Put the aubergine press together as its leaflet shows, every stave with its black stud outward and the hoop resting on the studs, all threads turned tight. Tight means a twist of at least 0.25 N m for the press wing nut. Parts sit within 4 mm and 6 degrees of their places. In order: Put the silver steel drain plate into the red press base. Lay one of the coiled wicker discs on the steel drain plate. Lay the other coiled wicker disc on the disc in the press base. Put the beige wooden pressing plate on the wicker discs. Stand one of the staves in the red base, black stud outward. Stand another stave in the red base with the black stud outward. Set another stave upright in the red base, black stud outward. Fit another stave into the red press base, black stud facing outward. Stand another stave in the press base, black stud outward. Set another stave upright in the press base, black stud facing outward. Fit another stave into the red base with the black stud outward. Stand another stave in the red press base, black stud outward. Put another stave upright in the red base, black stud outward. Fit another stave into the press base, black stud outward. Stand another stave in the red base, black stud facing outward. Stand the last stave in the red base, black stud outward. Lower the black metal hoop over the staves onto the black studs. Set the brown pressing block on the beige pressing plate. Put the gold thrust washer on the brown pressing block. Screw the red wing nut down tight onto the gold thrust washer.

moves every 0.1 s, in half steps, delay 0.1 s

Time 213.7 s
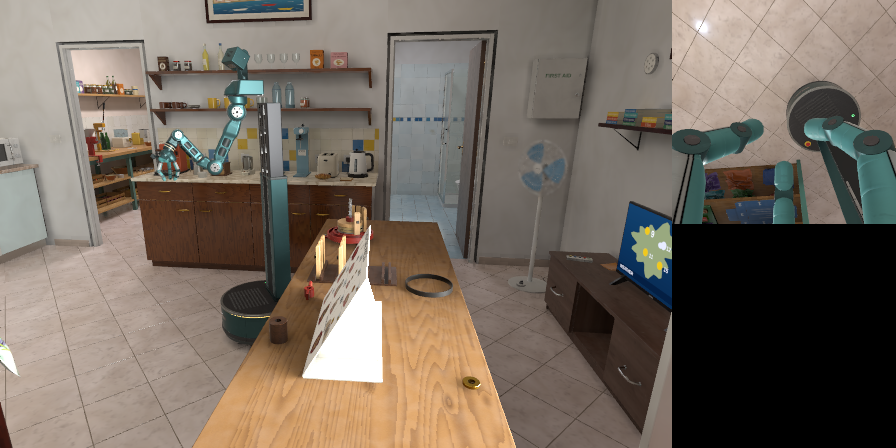C516 R259599835500600500567500574045t500470652i526515653m474515652e317587862

B536501512
B532501511
B528501509
R502498504 B524500507
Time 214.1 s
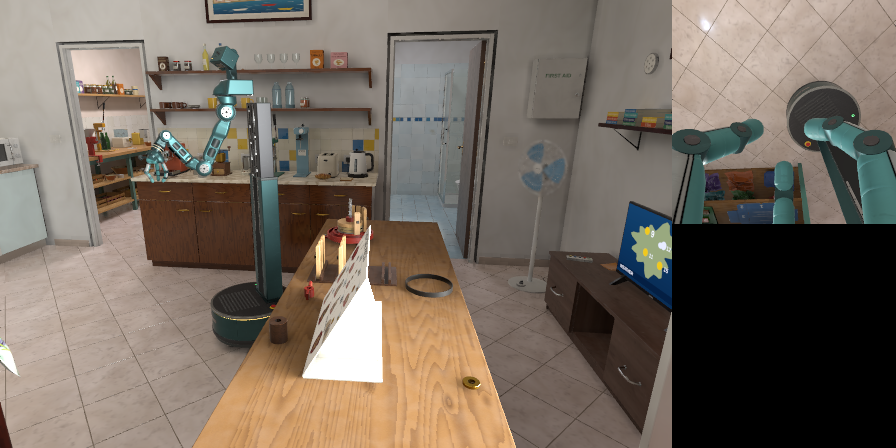C516 R249599824500600500564500577045t500470652i526515653m474515652e305587854

B520500505
B516500505
B512500505
B508500504
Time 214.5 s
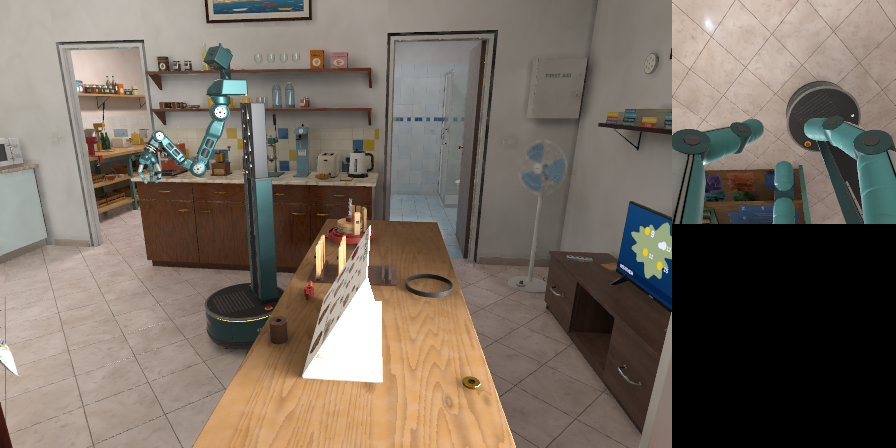C516 R243599820500600500564500577045t500470652i526515653m474515652e300587851

B504500503
B503500504
B505500508
B511500515
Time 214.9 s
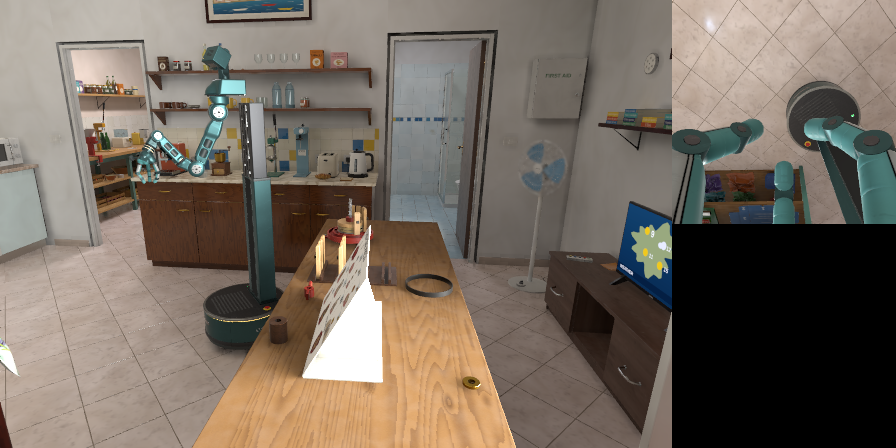C516 R242599818500600499563501578045t500470652i526515653m474515652e297587848

B516501521
R496504495 B522501526
B527501529
R498500496 B532501534
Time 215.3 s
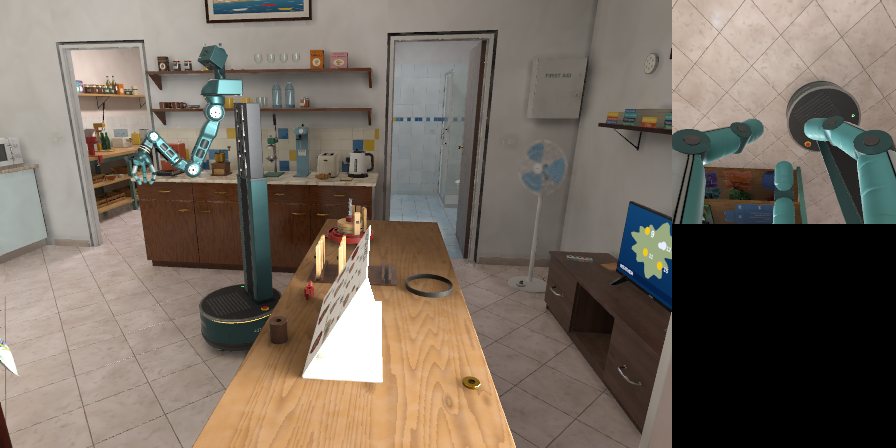C516 R240599807500600499557501582045t500470652i526515653m474515652e294587843

R499500497 B536501541
B540502547
B545502553
B549503558
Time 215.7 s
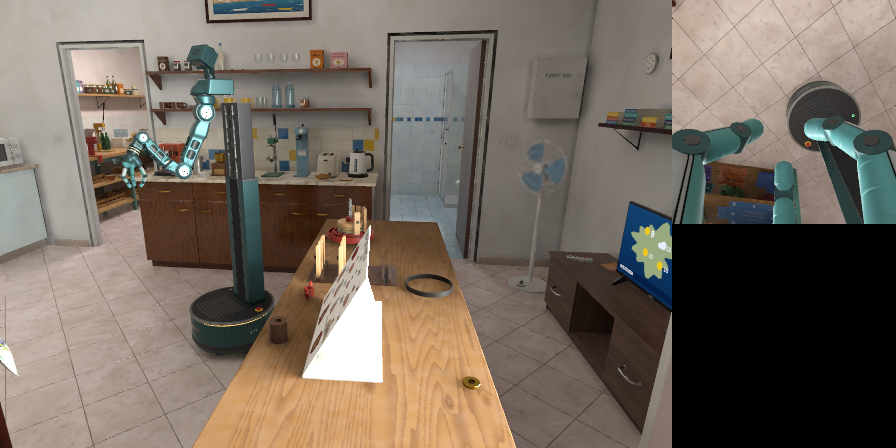C516 R236599784500600499546501589045t500470652i526515653m474515652e285587828

B552503563
B556504568
R502500497 B559504571
B562504574
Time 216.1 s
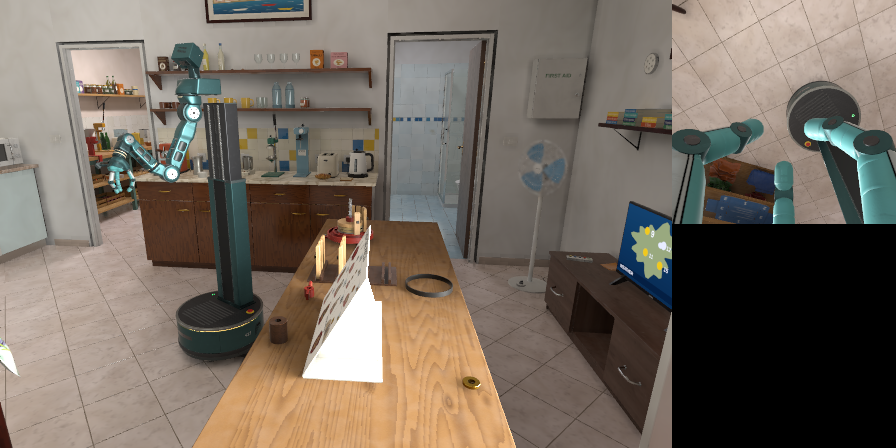C516 R236599751500600499528501596045t500470652i526515653m474515652e277587804

B564505576
B567505580
B568506582
B570506583
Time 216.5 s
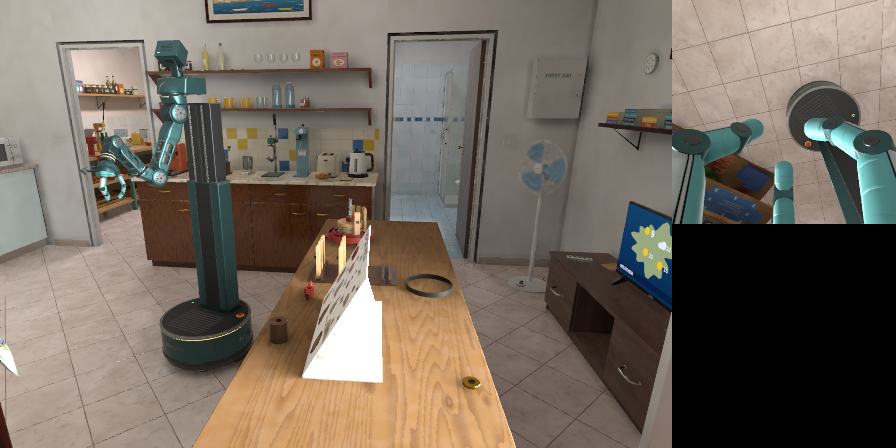C516 R245599711500600499505501600045t500470652i526515653m474515652e272587773

B571506584
B571506584
B571506586
B571507585
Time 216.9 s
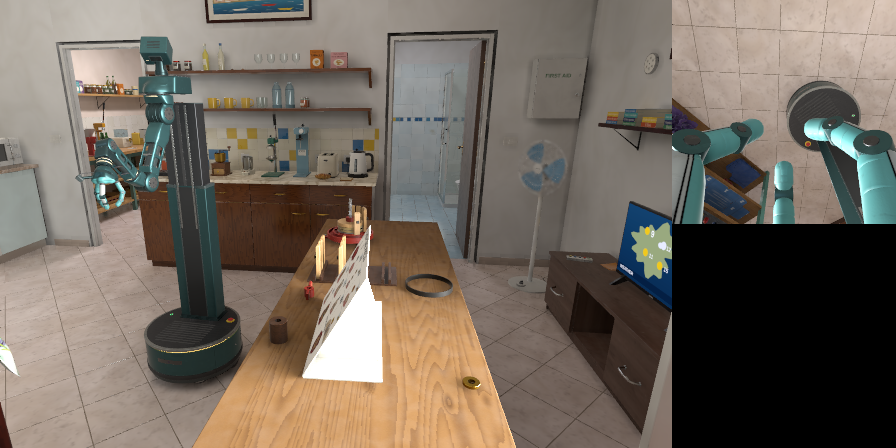C516 R268599667500600500476501597045t500470652i526515653m474515652e277587730

B571506584
B570506582
B569506580
B567506579
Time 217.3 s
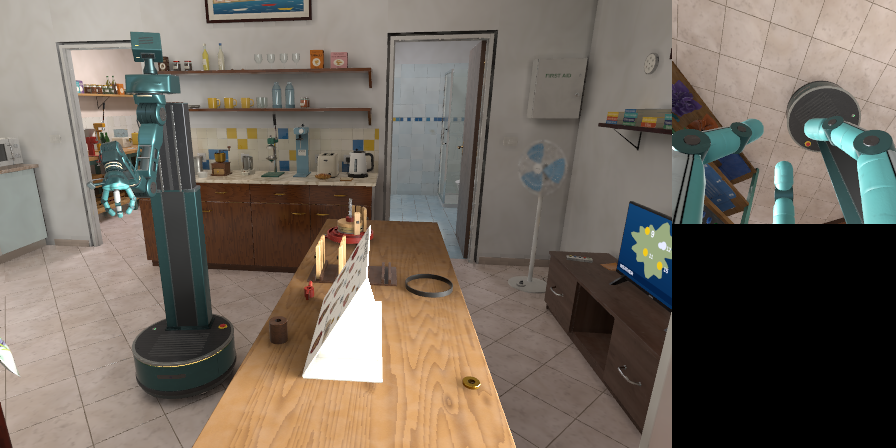C516 R299599635500600500452500588045t500470652i526515653m474515652e291587698

B565505575
B562505571
B559505568
B556504564
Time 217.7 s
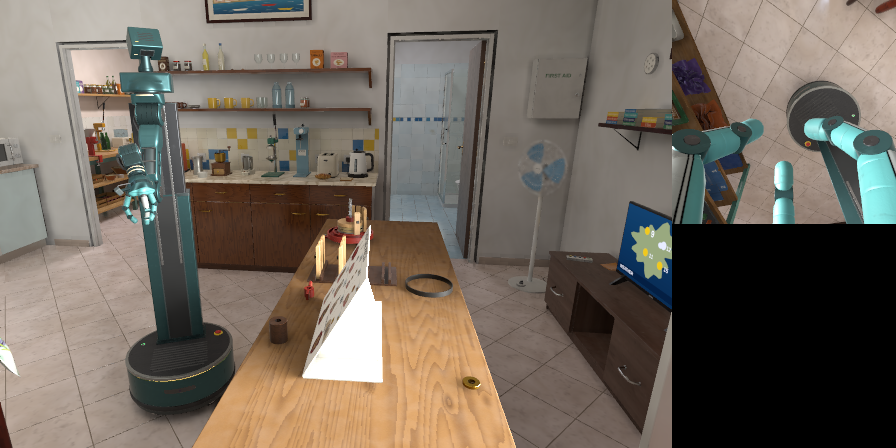C516 R333599613500600500433500574045t500470652i526515653m474515652e311587673

B554504559
B550503554
B545503549
R499498502 B541502544
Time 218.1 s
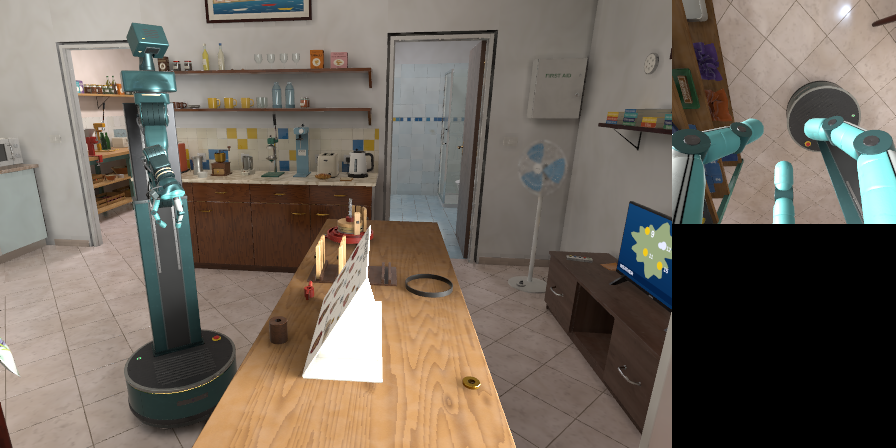C516 R359599603500600500422500562045t500470652i526515653m474515652e325587660

B537502539
B532501533
R497500501 B527501527
B523501521
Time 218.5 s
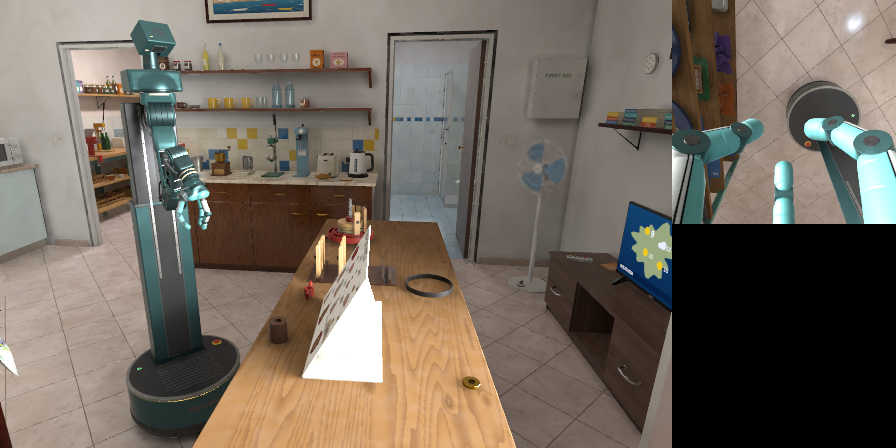C516 R383599598500600500414500551045t500470652i526515653m474515652e344587649

B518500516
B512500511
B507500507
R496498502
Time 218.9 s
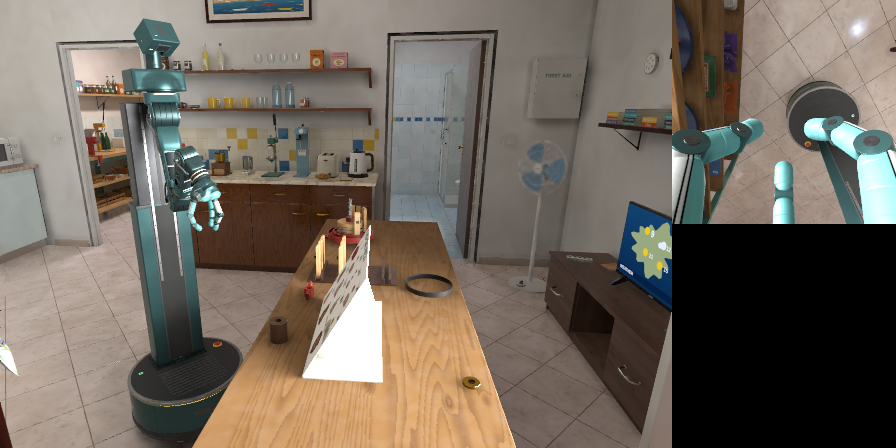C516 R390599596500600500412500547045t500470652i526515653m474515652e349587645

hold
hold
hold
hold
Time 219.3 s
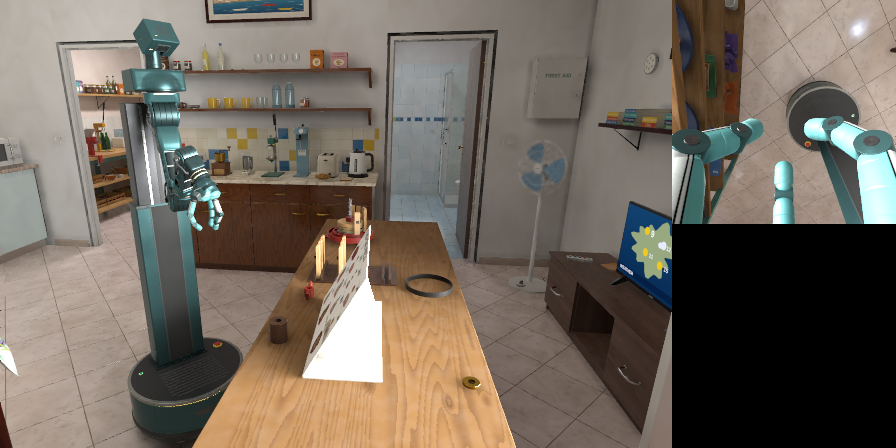C516 R390599596501600500412501547045t500470652i526515653m474515652e349587645

hold
hold
hold
hold
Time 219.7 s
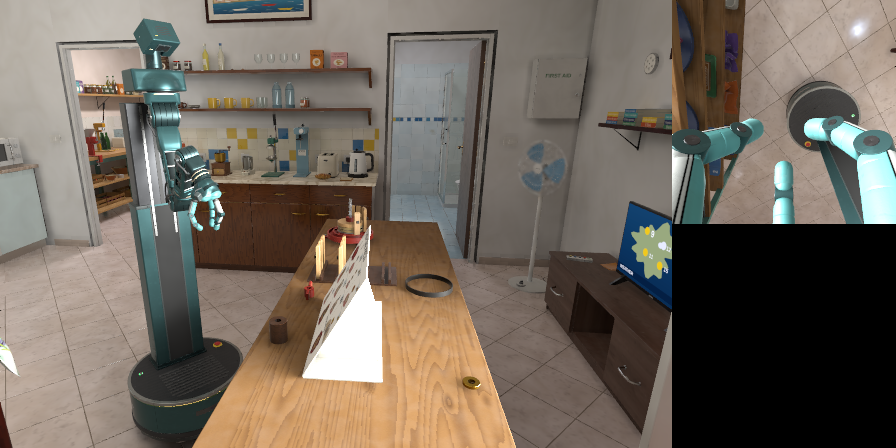C516 R390599596501600500412501547045t500470652i526515653m474515652e349587645

B503500504
B510500512
B521500523
B531501533
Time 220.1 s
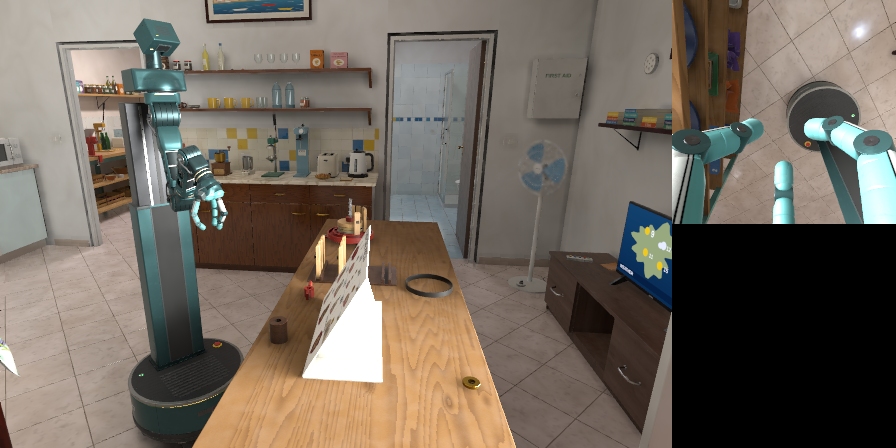C516 R394599597501600500410501544045t500470652i526515653m474515652e351587645

R508504495 B539501542
R509504496 B547502551
B554502560
B559503569
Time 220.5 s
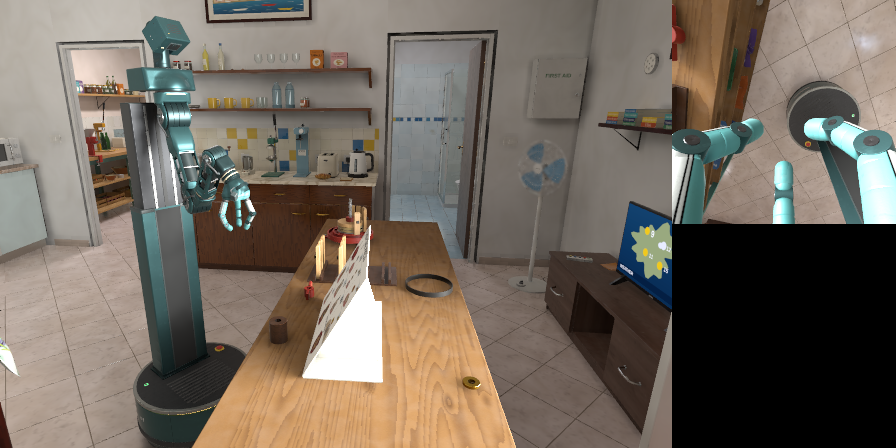C516 R424599596501600500404501529045t500470652i526515653m474515652e375587636

B562504575
B565505579
B567505579
B567505578
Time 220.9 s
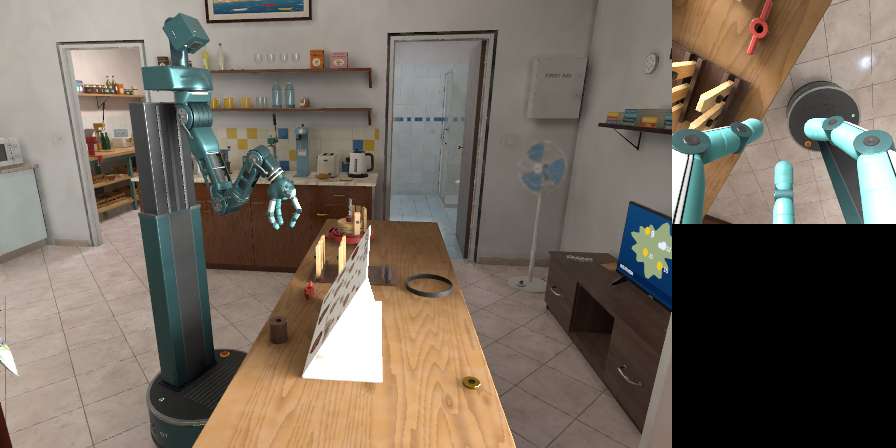C516 R464599604501600500400501506045t500470652i526515653m474515652e406587632

B564504576
B561504572
B556504567
B550503560
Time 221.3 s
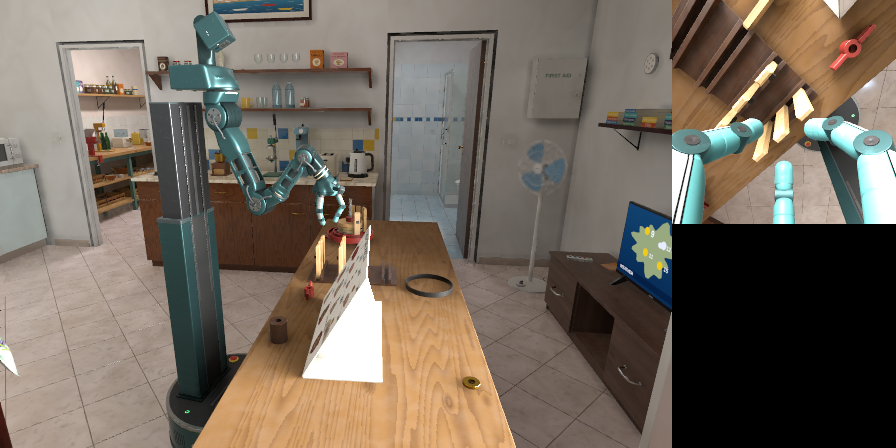C516 R499599620500600500401500484045t500470652i526515653m474515652e436587634

B542503550
B534502541
B526502530
R494498498 B516501517
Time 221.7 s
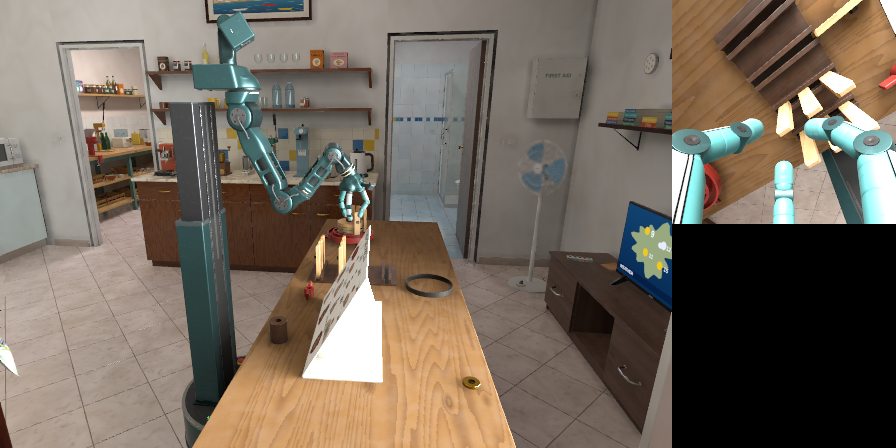C516 R518599633500600500404500471045t500470652i526515653m474515652e454587639

B507501506
hold
R494496498
hold
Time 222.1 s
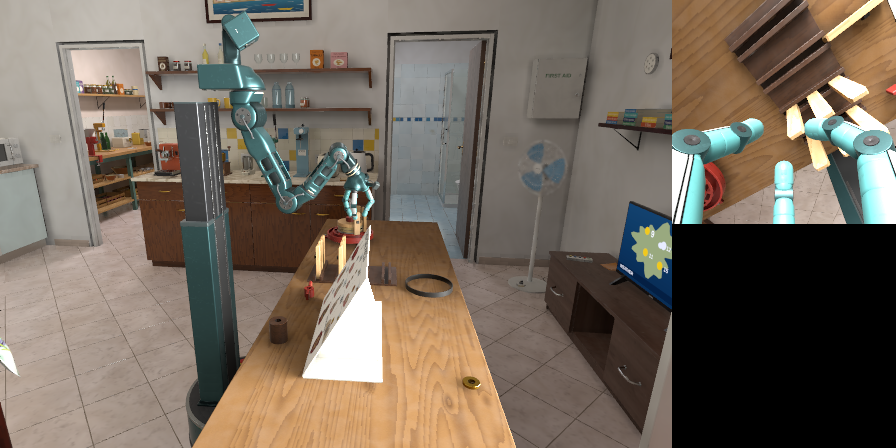C516 R519599633501600500404501471045t500470652i526515653m474515652e455587639

hold
hold
hold
hold
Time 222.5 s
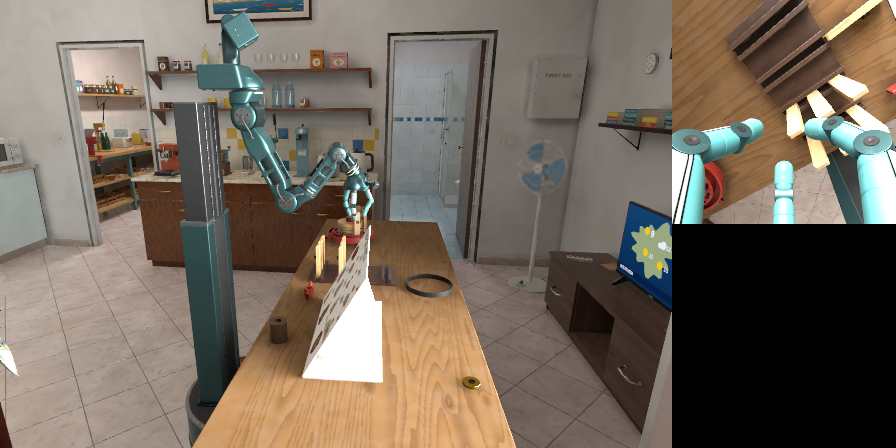C516 R519599634500600500404501470045t500470652i526515653m474515652e455587639

hold
R501516479500504500500 B500500500
R504536455501510503500
R507558433502516504500
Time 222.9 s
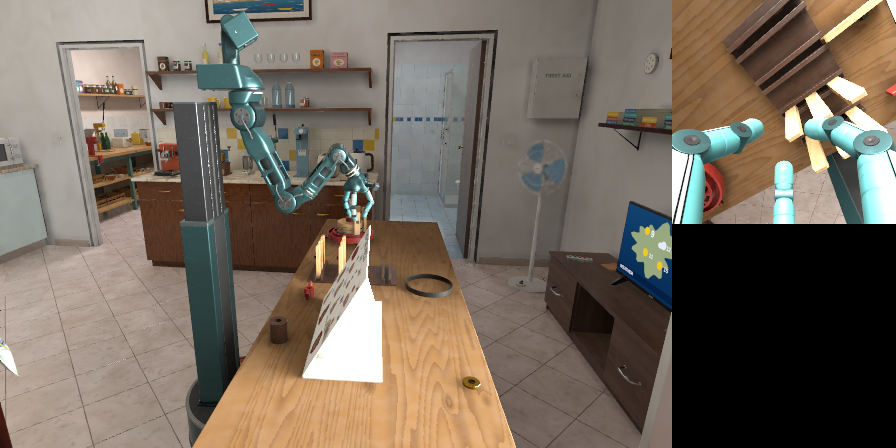C516 R519601631500600500404500472045t500470652i526515653m474515652e455587639

R507570417502520504500
R506578407502522501500
R504582403500524500500
R502586402500524500500
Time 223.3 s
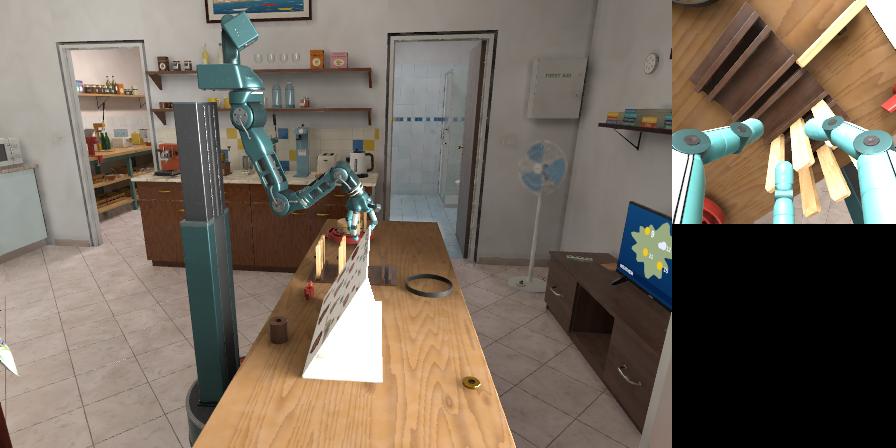C516 R521619611498600503401498489045t500470652i526515653m474515652e450589633

R504588403498524499500
R502584407498522496500
R499578415498520496500
R499564431498516496500
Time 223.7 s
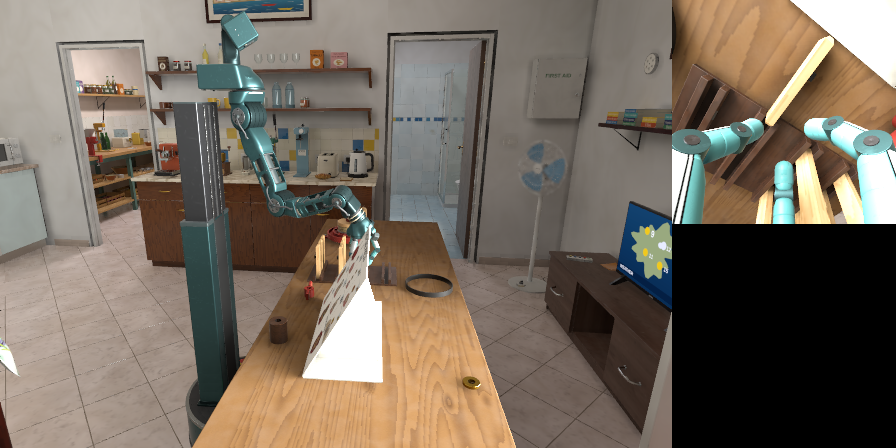C516 R521635594499600503400499504045t500470652i526515653m474515652e449588629

R497548448498512496500
R498526473497508498500
hold
hold
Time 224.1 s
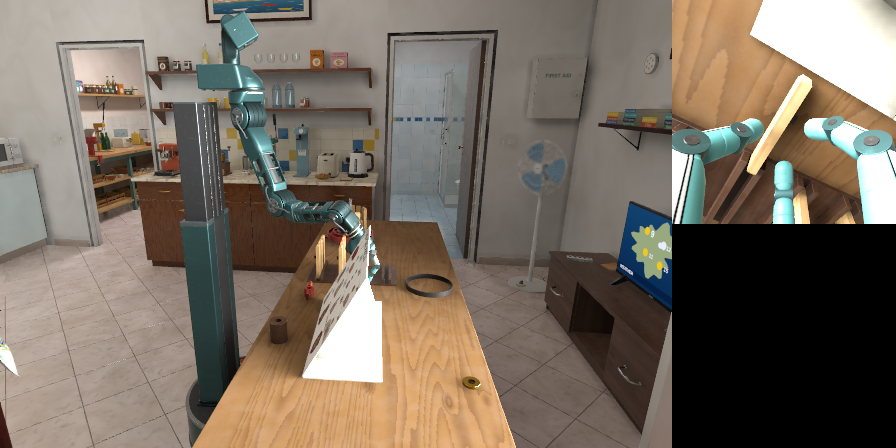C516 R520643584500600502401500512045t500470652i526515653m474515652e450587625

hold
R500500500
hold
R500508496
R499524490
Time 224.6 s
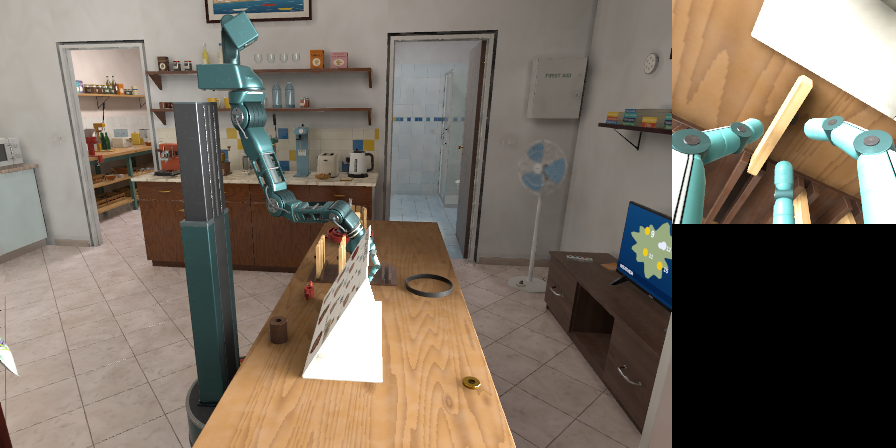C516 R520643584501600502401500512045t500470652i526515653m474515652e450587625

R498534485
R498538485
R500528488
R499514494
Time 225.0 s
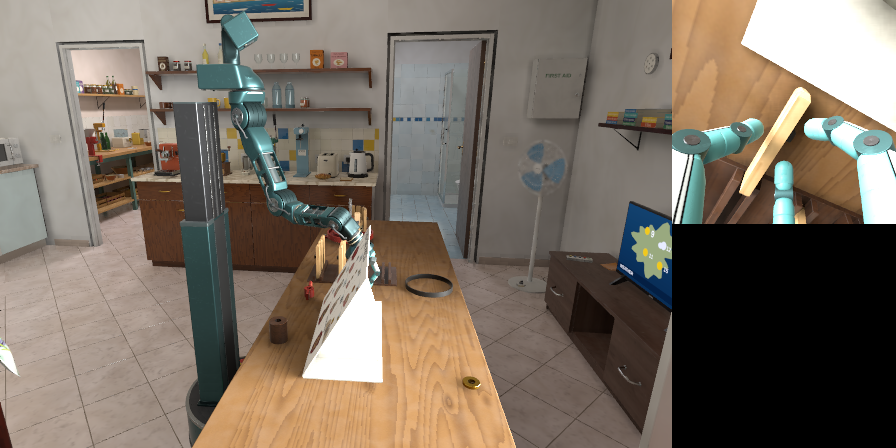C516 R520651582500600502401500512045t500470652i526515653m474515652e451586623

hold
hold
hold
R500502500t500505500i495497500m504498500
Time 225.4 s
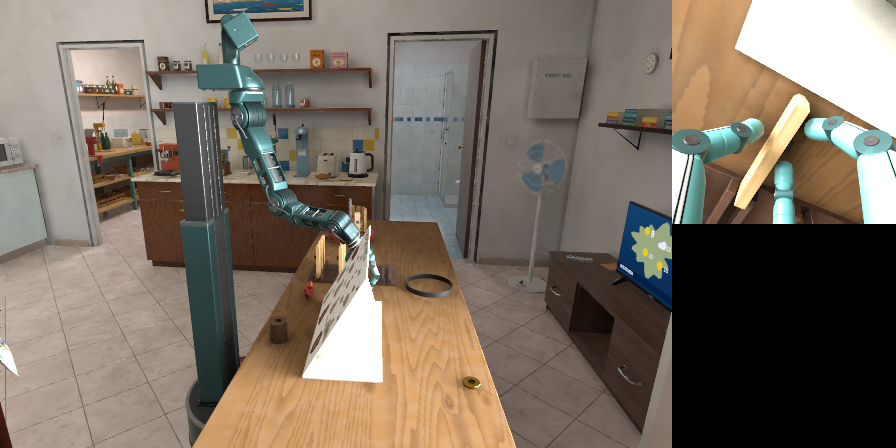C516 R520651581501600502401500512045t500470652i526515653m474515652e451586623

hold
Rt500505500m504498500
Rt500505500i495497500m504498500
Rt500505500i495497500m504498500
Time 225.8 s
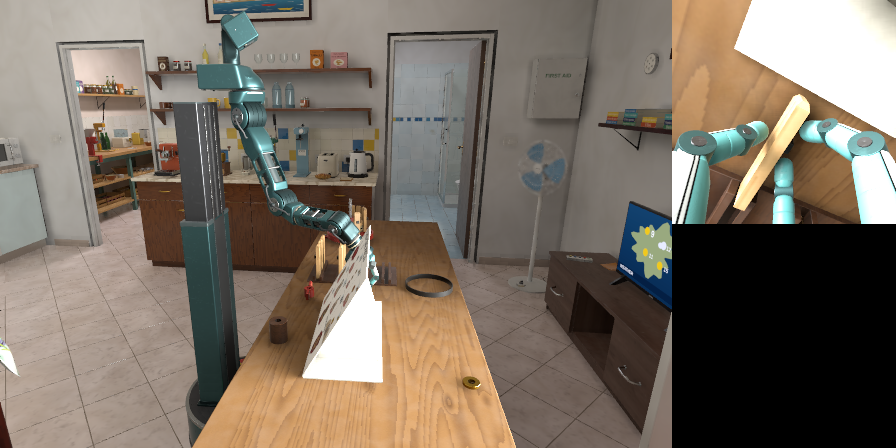C516 R520652581501600502401500512035t500475652i522513653m477513652e451586623

Rt500505500i495497500m504498500
Rt500505500i495497500m504497500
Rt500505500i495497500m504498500
Rt500505500i495497500m504497500
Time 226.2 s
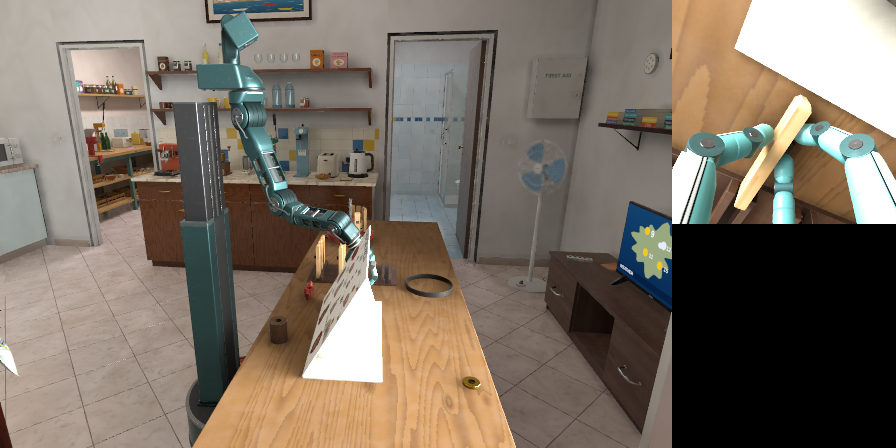C516 R520652581501600502401500512021t500482652i516509653m482510653e451586623

Rt500499500i495497500m504497500
Rt500499500i494497499m504497500
Ri493496499m505497500
R502498501i498499499m505497500
